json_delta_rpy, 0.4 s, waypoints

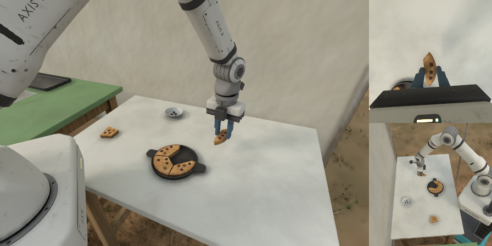R 604 107 72, 1 0 -100, 51 -86 1, 30. Base. Camera 270 -317 469, 34 76 -56, 90 -43 -3

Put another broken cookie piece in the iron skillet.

{"arm": {"position": {"x": -79.0, "y": 14.1, "z": -4.4}, "rotation": {"roll": -0.3, "pitch": 0.2, "yaw": 45.1}, "grip": 0.22}, "base": {"forward": -0.2, "left": 0.0, "turn_left": 0.0}}
